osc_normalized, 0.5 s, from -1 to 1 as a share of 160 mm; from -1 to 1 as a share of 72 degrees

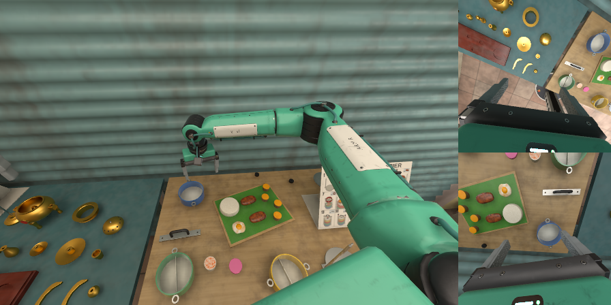R 617 -87 280, -1 0 -100, 2 100 0, 110. L 548 404 502, 0 0 -100, 0 -100 0, 110. Base. Head -20 40. Camera 136 -28 786, 72 -26 -65, -34 -94 0

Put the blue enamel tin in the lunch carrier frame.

[0.412, -0.028, -0.705, -0.005, 0.001, -0.006, -1.00, 0.000, 0.000, 0.000, 0.000, 0.000, 0.000, -1.00, 0.000, 0.000, 0.000, 0.000, 0.000]
